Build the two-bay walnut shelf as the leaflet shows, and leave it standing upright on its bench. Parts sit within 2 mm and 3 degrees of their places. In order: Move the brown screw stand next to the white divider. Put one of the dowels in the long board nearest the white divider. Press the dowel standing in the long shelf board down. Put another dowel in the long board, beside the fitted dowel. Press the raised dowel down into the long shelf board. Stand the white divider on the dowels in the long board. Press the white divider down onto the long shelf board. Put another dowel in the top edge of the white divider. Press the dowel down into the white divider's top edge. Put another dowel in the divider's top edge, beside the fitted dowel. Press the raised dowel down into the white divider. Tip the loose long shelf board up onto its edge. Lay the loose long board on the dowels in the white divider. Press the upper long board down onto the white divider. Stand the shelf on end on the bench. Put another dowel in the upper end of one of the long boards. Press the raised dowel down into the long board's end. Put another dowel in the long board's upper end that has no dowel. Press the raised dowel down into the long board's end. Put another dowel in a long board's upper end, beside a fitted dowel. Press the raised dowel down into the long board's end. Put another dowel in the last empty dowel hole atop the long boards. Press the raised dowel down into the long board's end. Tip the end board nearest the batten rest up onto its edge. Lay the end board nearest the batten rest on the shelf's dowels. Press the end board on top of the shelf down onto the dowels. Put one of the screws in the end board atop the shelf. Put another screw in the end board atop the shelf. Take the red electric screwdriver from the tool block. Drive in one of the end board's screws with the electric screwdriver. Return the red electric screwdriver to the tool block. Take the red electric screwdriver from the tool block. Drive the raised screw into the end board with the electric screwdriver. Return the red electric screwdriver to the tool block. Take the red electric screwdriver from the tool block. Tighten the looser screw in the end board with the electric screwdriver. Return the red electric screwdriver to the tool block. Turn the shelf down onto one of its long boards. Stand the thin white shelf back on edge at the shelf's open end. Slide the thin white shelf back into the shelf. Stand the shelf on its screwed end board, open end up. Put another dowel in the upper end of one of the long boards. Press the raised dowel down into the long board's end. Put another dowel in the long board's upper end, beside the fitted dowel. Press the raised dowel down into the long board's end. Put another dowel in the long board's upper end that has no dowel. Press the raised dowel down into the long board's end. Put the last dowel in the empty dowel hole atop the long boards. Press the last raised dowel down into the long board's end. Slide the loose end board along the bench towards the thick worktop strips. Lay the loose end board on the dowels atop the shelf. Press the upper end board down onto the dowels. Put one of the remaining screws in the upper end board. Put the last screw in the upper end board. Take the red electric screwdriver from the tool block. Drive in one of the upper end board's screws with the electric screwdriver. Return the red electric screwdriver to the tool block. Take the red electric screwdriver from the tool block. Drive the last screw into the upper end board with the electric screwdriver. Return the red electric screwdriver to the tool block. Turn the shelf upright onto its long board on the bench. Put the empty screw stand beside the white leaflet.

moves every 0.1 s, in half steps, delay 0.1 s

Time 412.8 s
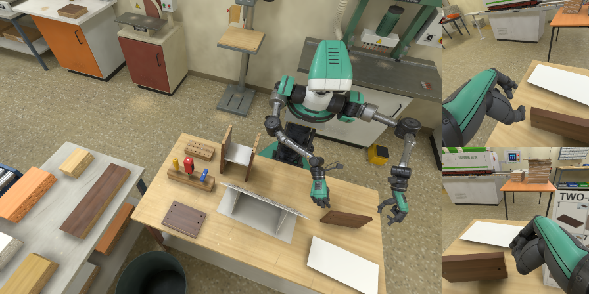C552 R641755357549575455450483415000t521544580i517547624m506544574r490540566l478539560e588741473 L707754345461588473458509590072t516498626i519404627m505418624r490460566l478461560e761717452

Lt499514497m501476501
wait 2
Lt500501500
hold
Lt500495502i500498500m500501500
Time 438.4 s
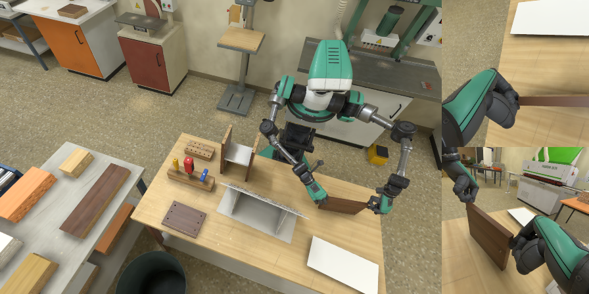C552 R648772373555583490526471408000t521544580i517548624m506544574r490540566l478539560e584753477 L704773363476592531474463589000t521457581i518457623m506456574r490460566l478461560e752717445

R488498502e486498502 L514498498i499499500
R483490504i501496499 L516490498i499498501e504494503
R481478504i501497499 L517478496e503486504
R483456504 L514456498i500498501
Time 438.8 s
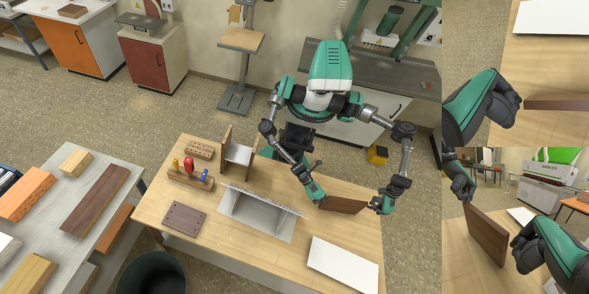C552 R645771373555583490526471408000t521544580i517549625m506544574r490540566l478539560e581752478 L707772362475592531474463589000t521457581i518456623m506456574r490460566l478461560e753716445

R492434503 L508434501i500498501
R498422502 L502422500i500498501
R500432502i500499500 L500432500i499498501
R500454500 L500454500
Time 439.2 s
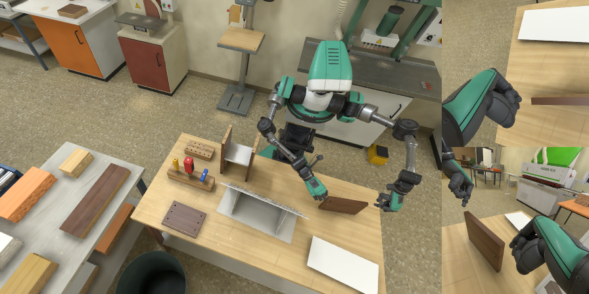C552 R643758374555583489526471408000t521544580i518548625m506544574r490540566l478539560e580746476 L709758362475592530474463589000t521456581i518453624m506456574r490460566l478461560e752712446

R500478500
L500496500
hold
hold
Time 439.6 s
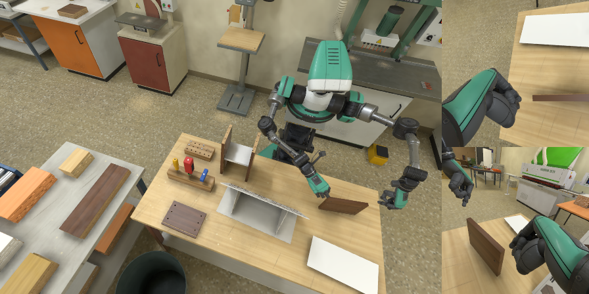C552 R643754374555583490526471408000t521544580i518547624m506544574r490540566l478539560e580745476 L709754362475592531474463589000t521456581i517454624m506456574r490460566l478461560e751711446

hold
Ri500501500 Lt500499503i499493502m500500502
Lt498505524i499476505m499497517
Lt496526542i502456504m498478541
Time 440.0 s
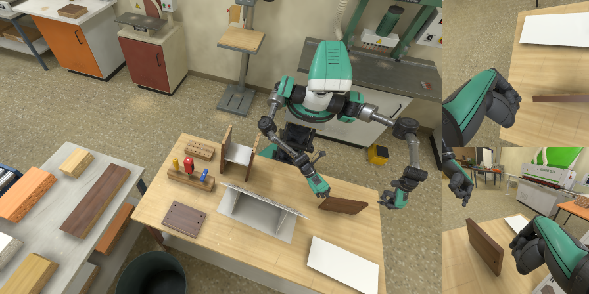C552 R643754374555583490526471408000t521544580i518547624m506544574r490540566l478539560e580745476 L709754362475592531474463589000t521456583i517451625m506457576r490460566l478461560e751711446

Ri499502501 Lt494551537i503451499m499456545l501500500
Ri499502501 Lt496549519i506469498m501447532
Lt499528503m502462511
Lt500511498i504491498m501478501
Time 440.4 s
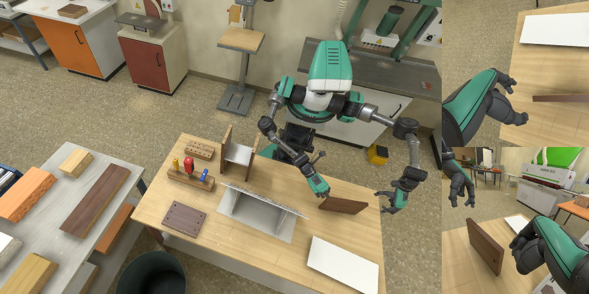C552 R643754374555583490526471408000t521544580i517548624m506544574r490540566l478539560e580745476 L709754362475592531474463589085t515505625i521402626m505409626r490460566l478461560e751711446

Lt500505498m500489499
Lt499504499
hold
hold
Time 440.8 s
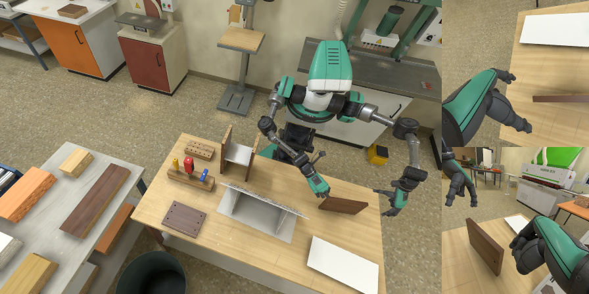C552 R643754374555583490526471408000t521544580i517547624m506544574r490540566l478539560e580745476 L709754362475592531474463589096t515512623i524394624m506393625r490460566l478461560e751711446

hold
L487490504494506497500t500493502i500507502m500503500
L471482506491514495500t500487502i500513502m500509500
L456474510485520494500t500485501i500515501m500512500
L448474513481524491500t500489500i500510500m500512500
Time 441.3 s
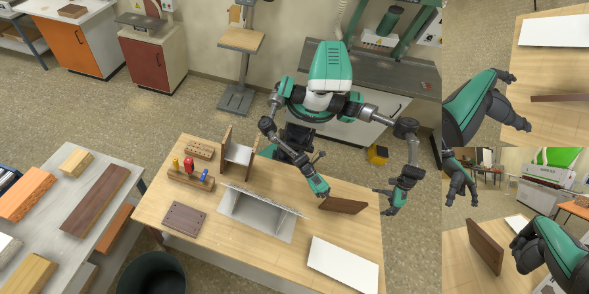C552 R643754374555583490526471408000t521544580i517547624m506544574r490540566l478539560e580745476 L705752362480594528479468592086t515503625i524404626m506399625r490460566l478461560e751710446

L439490516481524491500t500492499i500509499m500512500
L433512517481526491500t500490500i500510500m500512500
L431524517481526491500t500489500i500511500m500512500e496494499
L433524517481526491500t500495500i500505500m501506500
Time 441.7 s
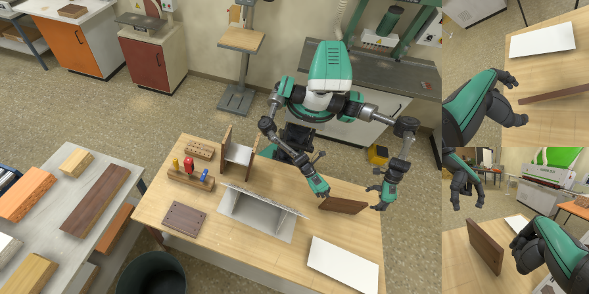C552 R643754374555583490526471408000t521544580i517547624m506544574r490540566l478539560e580745476 L692751365490598517496483598059t515490625i524418626m506415625r490460566l478461560e751709446

L433522519481526491500t500497500i500503500m501505500
L435524520481524493500t500502500m500501500
L446520515485520494500t500489499i499507499m500506499r500499499l500500499
L462514509488514496500t500499500i500501500m500502500l501500500
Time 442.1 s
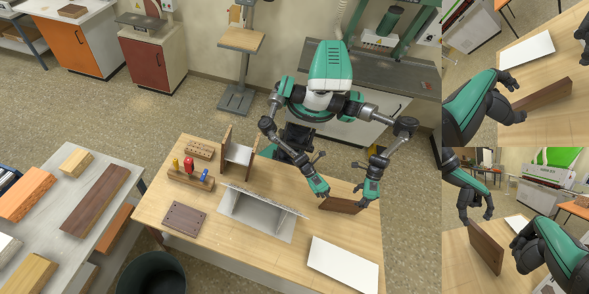C552 R643754374555583490526471408000t521544580i517547624m506544574r490540566l478539560e580745476 L679756368499600504513497599050t515487625i524422626m506421625r490460566l478461560e748709445

L481506506494508499500t500492499i500504499m500505499
Lt500503500i501497500m500499500l500500501
L500498500500500500500i500498500r500500501
hold
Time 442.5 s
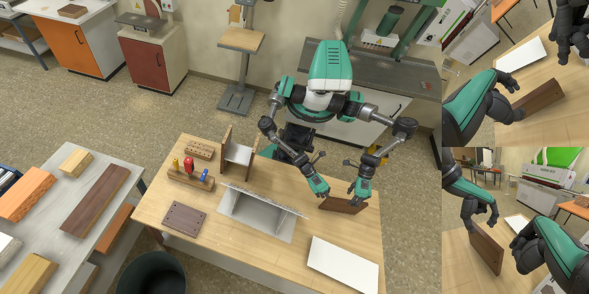C552 R643754374555583490526471408000t521544580i517547624m506544574r490540566l478539560e580745476 L675758369500600500518500598042t515481624i524425625m506424625r490459566l479461560e748709445

L500502500
L504518499500498500500
L509536495498496498500
L506548497
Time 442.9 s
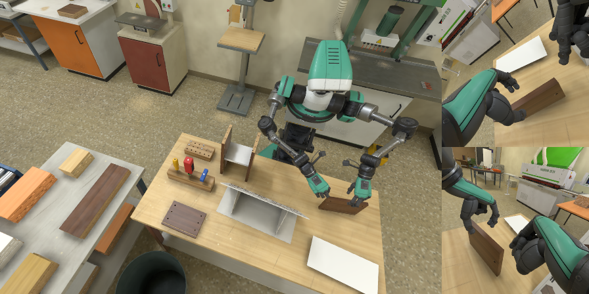C552 R643754374555583490526471408000t521544580i517547624m506544574r490540566l478539560e580745476 L676760368500600500517500599046t515484624i523423625m506423625r490459566l478461560e748710444

L504552499
L502550500
L502542500
L500522500
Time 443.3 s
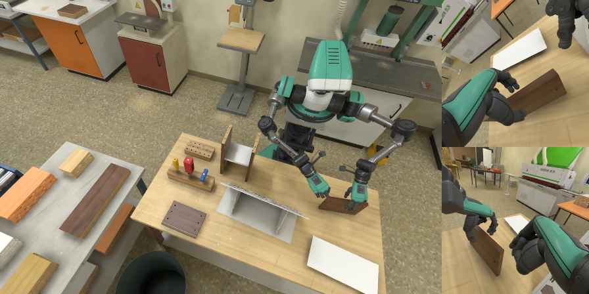C552 R643754374555583490526471408000t521544580i517547624m506544574r490540566l478539560e580745476 L676771368501600499516500599046t515484624i523423625m506423625r490459566l478461560e748713443

L500506500
L500502502
hold
Lt500497500i500502500m500502500
Lt500495500i500505500m500504500
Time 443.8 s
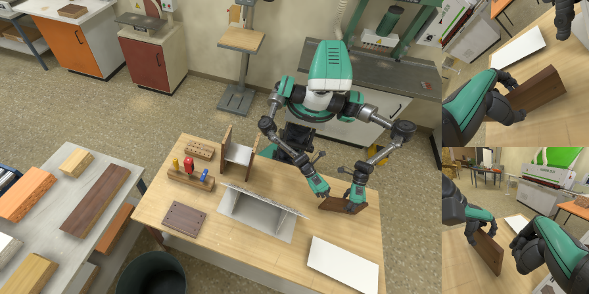C552 R643754374555583490526471408000t521544580i517547624m506544574r490540566l478539560e580745476 L676773368501600499516501599045t515483624i523423625m506423625r490459566l478461560e748714443

Lt500495500m500504500
Lt500496500i500504500m500504500
Lt500496500i500504500m500504500
Li500504500m500504500
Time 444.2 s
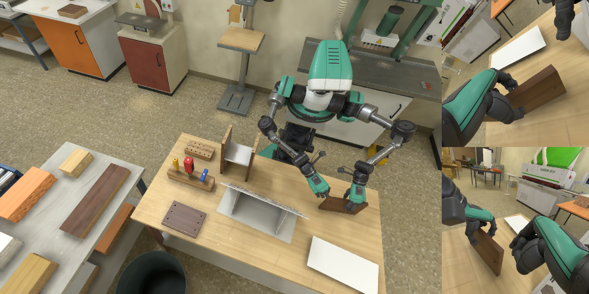C552 R643754374555583490526471408000t521544580i517547624m506544574r490540566l478539560e580745476 L676773368501600499516501599034t515478624i523429625m506428625r490459566l478461560e748714443

Lt500496500i500504500m500504500
Lt500496500i500504500m500504500
Lt500496500i500504500m500504500
Lt500496500i500504500m500504500
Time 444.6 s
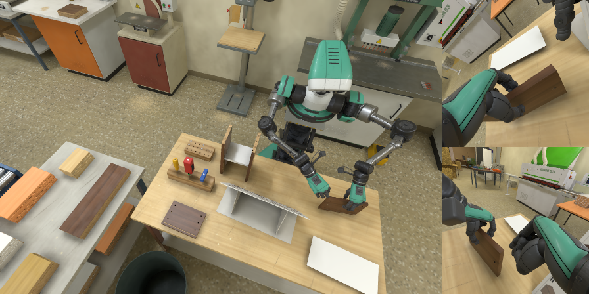C552 R643754374555583490526471408000t521544580i517547624m506544574r490540566l478539560e580745476 L676773368501600499516501599024t515473624i523434625m506434625r490459566l478461560e748714443

Lt500496500i500504500m500504500
Lt500496500i500504500m500504500
Lt500496500i500504500m500504500
Lt500496500i500505500m500504500
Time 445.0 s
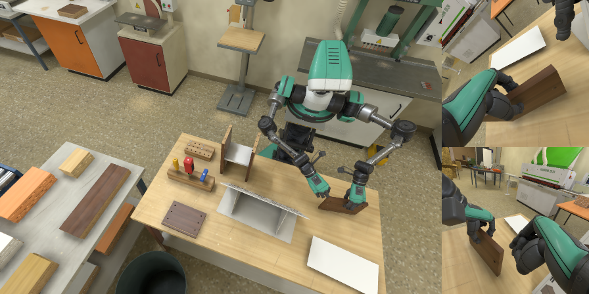C552 R643754374555583490526471408000t521544580i517547624m506544574r490540566l478539560e580745476 L676773368501600499516501599015t515469624i523439625m506438625r490459566l478461560e748714443

Lt499500500i500505500m500504500
Li500499500m500502500
Lt502479493i498510496m499508496r500500499l501500498
Lt505459480i497519492m499516491r500500497l501500497
